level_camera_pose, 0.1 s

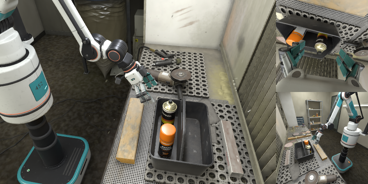R 59 617 687, 57 82 -10, 17 0 99, 112. Camera 866, 0 66 75, 100 0 0
R515654422557582490517500599112

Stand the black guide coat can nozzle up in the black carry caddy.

R512649422550586491517500599120
